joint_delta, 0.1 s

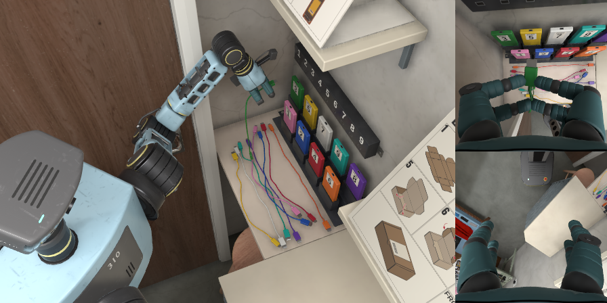R joints 150 29 -103 96 144 -103 -23, 330 -81 565, 0 0 -100, 0 100 0, 112, tips 19 -66 131, 19 66 131, -19 66 131, -19 -66 131. L joints -43 31 98 113 57 -105 84, 103 685 315, 27 37 -89, 74 -67 -6, 9, tips 19 11 107, 19 -14 110, -19 -5 105, -19 6 105. Torso joints 850. Base. Camera 502 -124 1240, -34 50 -80, 87 49 -6

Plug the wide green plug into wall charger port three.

L500500500500500500500491t500488491i500521481m500511490r500489490 B500500500
